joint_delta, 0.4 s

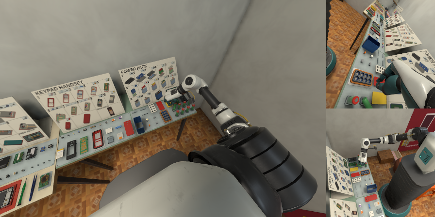R joints 9 43 86 -103 77 106, 428 -295 919, 11 -1 -99, 40 92 3, 0, tips 14 39 125, 17 50 125, 6 44 74, -10 40 65, -22 39 59. Torso joints 414. Base. Head -29 54. Camera 58 -40 1506, 50 -28 -82, -48 -88 0

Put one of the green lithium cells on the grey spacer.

R423558535526403614509t500487500i498518502m500500500r500500500l501500499 B500500500 E501500
